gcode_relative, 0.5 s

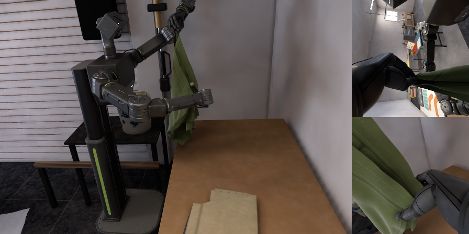R 499 -96 359, -70 52 -50, 60 80 0, 68, tips 12 0 105, 17 80 106, 3 81 105, -11 83 102, -23 78 90. L 427 -28 687, 25 -64 -73, 84 52 -17, 0, tips 14 -39 102, 16 -48 106, 4 -43 104, -10 -41 102, -23 -42 92. Base. Camera 637 -1392 888, -16 89 -43, 99 14 -8

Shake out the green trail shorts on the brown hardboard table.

T1 G91 G1 X-0.6 Y0.0 Z0.2 A0.0 B0.0 C0.0 S55.8
T1 M100 (thumb) 0.1 5.6 0.1
T1 M100 (index) -0.1 -5.2 0.0
T1 M100 (middle) 0.1 -6.5 0.0
T1 M100 (ring) 0.1 -7.4 0.0
T1 M100 (little) 0.2 -5.7 1.3
